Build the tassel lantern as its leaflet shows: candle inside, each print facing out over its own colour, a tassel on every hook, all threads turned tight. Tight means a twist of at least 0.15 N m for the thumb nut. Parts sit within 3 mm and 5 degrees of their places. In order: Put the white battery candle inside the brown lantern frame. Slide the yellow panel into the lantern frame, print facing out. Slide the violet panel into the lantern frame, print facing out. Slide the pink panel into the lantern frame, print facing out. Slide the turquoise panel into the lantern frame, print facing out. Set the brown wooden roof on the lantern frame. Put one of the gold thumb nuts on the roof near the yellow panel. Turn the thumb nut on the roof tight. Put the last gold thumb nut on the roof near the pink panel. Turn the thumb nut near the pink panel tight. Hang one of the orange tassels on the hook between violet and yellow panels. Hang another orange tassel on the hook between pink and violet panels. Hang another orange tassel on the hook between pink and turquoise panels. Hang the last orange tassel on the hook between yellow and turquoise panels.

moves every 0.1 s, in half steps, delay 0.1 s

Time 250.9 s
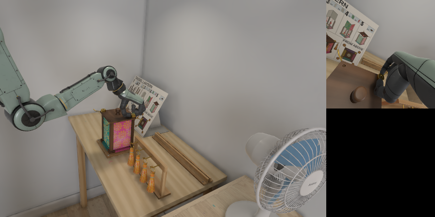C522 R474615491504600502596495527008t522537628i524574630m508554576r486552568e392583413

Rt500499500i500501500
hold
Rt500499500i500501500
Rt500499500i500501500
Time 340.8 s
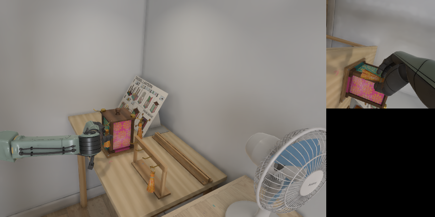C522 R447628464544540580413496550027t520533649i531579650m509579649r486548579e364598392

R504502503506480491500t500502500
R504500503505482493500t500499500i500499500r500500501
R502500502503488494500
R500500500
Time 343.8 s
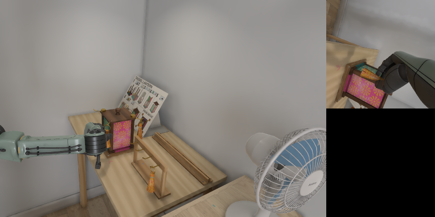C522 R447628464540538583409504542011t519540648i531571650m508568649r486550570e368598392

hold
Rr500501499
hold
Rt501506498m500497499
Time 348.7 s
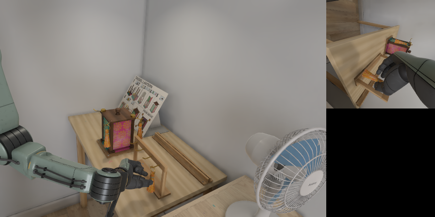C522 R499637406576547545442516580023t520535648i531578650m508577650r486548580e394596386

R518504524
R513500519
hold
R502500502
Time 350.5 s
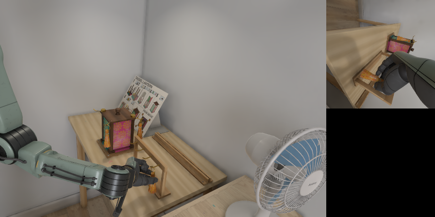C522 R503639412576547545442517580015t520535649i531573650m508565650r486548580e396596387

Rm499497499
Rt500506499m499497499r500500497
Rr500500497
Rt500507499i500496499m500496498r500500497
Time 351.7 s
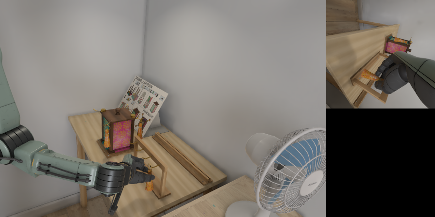C522 R499634409576547545442517580011t519538649i531570650m508566650r486551568e393597387

R445484545480494509500
R445482575470492511500i499495498m499494498
R448478584466494510500m499494498
R449476578468498508500
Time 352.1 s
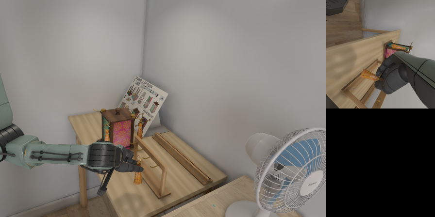C522 R487631418571558540438526574010t519539648i531570650m508566650r486552567e383598392

R452472571470500507500
R456466561473504503500
R457464557476506500500
R458460553478508496500
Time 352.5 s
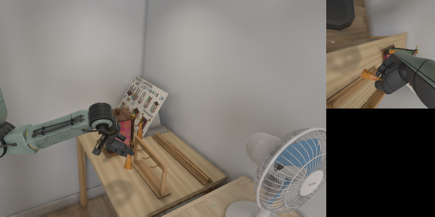C522 R476625433569569523437541567010t519539648i531570650m508565650r486552567e377598394

R462454550483512493500
R465452548485514491500
R465452548490516490500
R465450548492518488500
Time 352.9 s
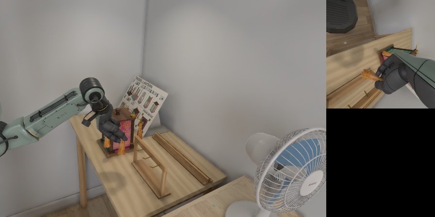C522 R468615443574567506446554565010t519539648i531570650m508565650r486552567e375598393

R464448550494518487500
R466446553501518486500
R465444557505520485500
R463446558507522485500
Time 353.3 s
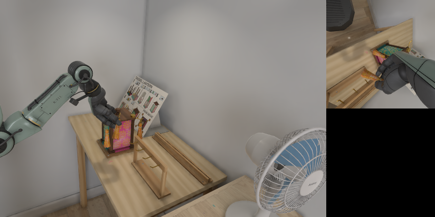C522 R460604454580559492461561569010t519539648i531570650m508565650r486552567e376598394

R458448561511522486500
R456448565515520486500
R453446569517520485500
R449448570521520488500
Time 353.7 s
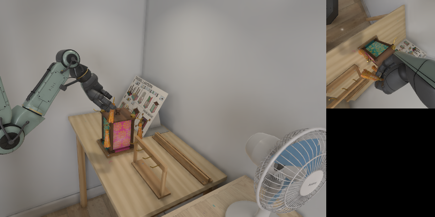C522 R451591467584551482481559579010t519539648i531570650m508565650r486552567e379598400

R443450569522518490500
R436452570522516490500
R432454569524516490500
R431454567526516493500
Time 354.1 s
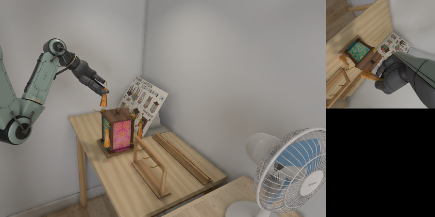C522 R438580482586547478498546589010t519539648i531570650m508565650r486552567e379597411

R428456562523514494500
R426458562523510494500
R424462559523510494500
R431482552519508495500
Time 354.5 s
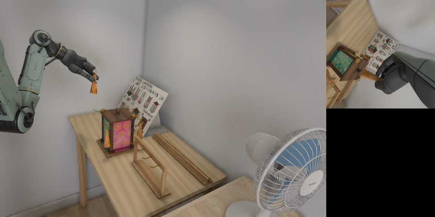C522 R422570496586546477510529595010t519539648i531570650m508565650r486552567e374594423

R448526539513506496500t500510498
R469566523509504498500
R488592508
R500604500
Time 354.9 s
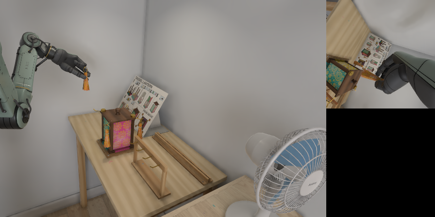C522 R410574505586546477516517597010t519539649i531570650m508566650r486552567e370593424

R502608498
R502608500
R500608500
R500606498
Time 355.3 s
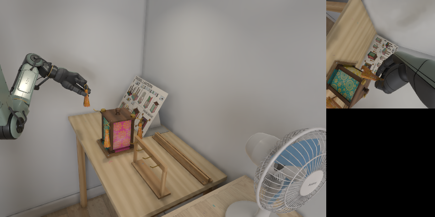C522 R410597505586546477517517597010t519539649i531570650m508566650r486552567e372597412

R500600498
R505584497502498502500
R515554497
R519528495
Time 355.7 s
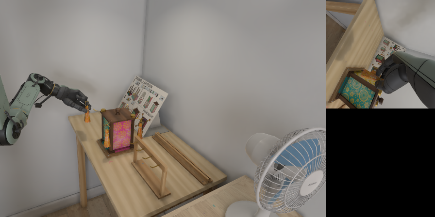C522 R411619505586546477516517597010t519539649i531570650m508566650r486552567e373598405

hold
hold
R500498500
hold
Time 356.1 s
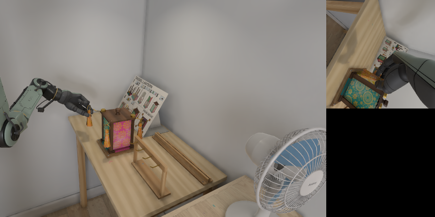C522 R413622504585547478516517597010t519539649i531570650m508566650r486552567e373598404

R504500501500498500500
R513500498503494505500
R519500495509492508500
R525500495513490508500
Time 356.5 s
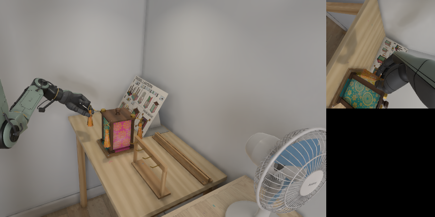C522 R415622505585549481513515598010t519539649i531570650m508566650r486552567e374598402

R528502493511490508500
R528508493506492503500
R523512496
R513514498500500500500
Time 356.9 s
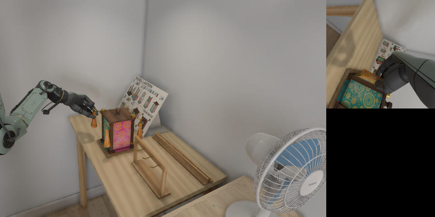C522 R421624504584554490506510599010t519539649i531570650m508566650r486552567e375598395

R504514499
R502514500
R500512500
hold
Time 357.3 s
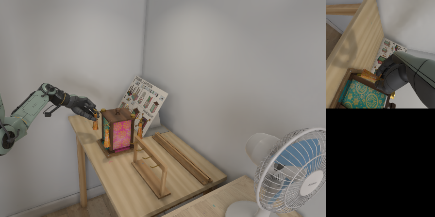C522 R422627504584554489506510599010t519539649i531570650m508566650r486552567e375598394

hold
Rt500509497i499496499m500495497
Rt500504499i500498500m500498499
Rt500499500i500501500m500501500
hold
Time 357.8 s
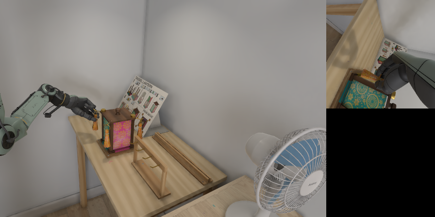C522 R422627503584554489506510599010t519538649i531570650m508566650r486552567e375598394

Ri500501500m500501500
Rt500499500i500501500m500501500
Rt500498500i500503500m500502500
Rt500494500i500507500m500508500r500499502
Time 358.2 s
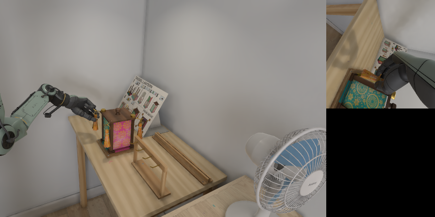C522 R422627503584554489506510599014t519537649i531571650m508568650r486552567e375598394

Rt501493499i500509500m500512499r500499506
Rt501496499i500506500r500499506
Rt501500500i500502500m500505500r500499506
Rr500499506
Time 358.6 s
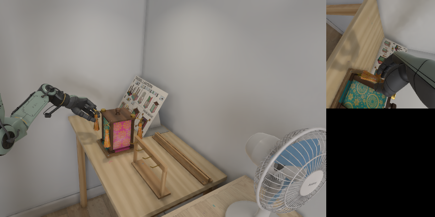C522 R422627503584554489506510599029t519531648i531580650m508578650r486550572e375598394

Rr500499505
Rt500501500r500499504
hold
hold
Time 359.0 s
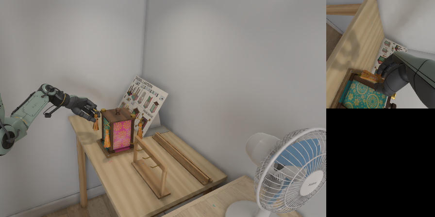C522 R422627503584554489506510599028t520532649i531579650m508580650r487549578e375598394

hold
hold
R502500500498502498500t500502500i500498500m500498500
R502500500495506495500t500503499i500499500m500498499
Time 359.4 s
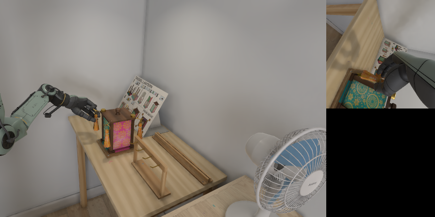C522 R422627503584554489507510599028t520532649i531579650m508580650r487549579e375598394

R502502500491508494500t500501500m500498500
R504502501491510492500t500501500m500499500
R502502500491510492500t500504499i500498499m500498499r500500499
R500500500495506495500t500499500i500501500m500500499r500500501
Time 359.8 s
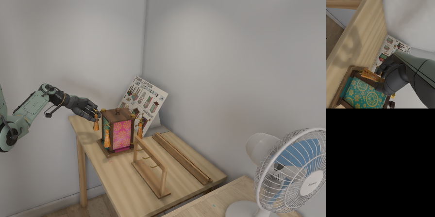C522 R423628503585548481514515598025t520534648i531578650m508577650r487549579e375598398

Rt500502500i500499500m500499500r500500499
Rt500505499i500498500m500498500r500500497
Rt501509498i499496499m500496499
Rt500498501i500501501m500502501r500500502
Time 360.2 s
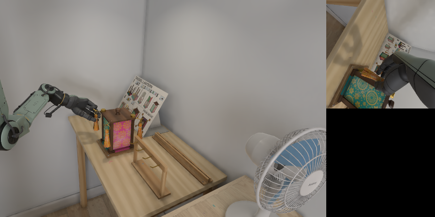C522 R422627503586547479515516597018t520538648i531576649m508575649r487549577e374598401

Ri500502501m500503501
Rt499493502r500500503
Rt500497500
Rt500499500
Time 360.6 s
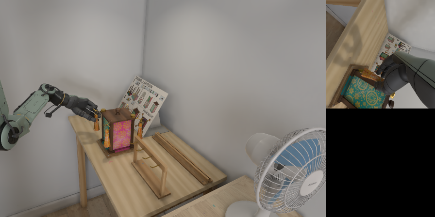C522 R422628503586547479515516597024t519534649i530578650m508578650r487549580e374598400

hold
hold
Rt500503500i500497500m500497500
Rt500506500i500494500m500495500
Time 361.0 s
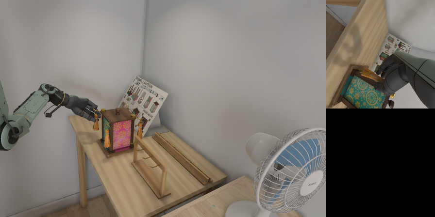C522 R422628503586547479515516597024t519534649i530578650m508578650r487549580e374598400

Rm500495500
Rt500505500i500494500m500495500
Rt500500499i500499500m500495500
Rm500495500
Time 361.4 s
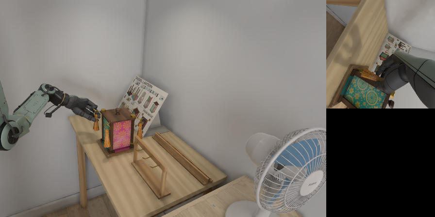C522 R422627503586547479515516597015t519538649i531572651m508571650r487549580e374598400

Ri500500499m500495499
Rm500495500
Ri500498500m500499500
Rt500506499i500496499m500499499r500500498
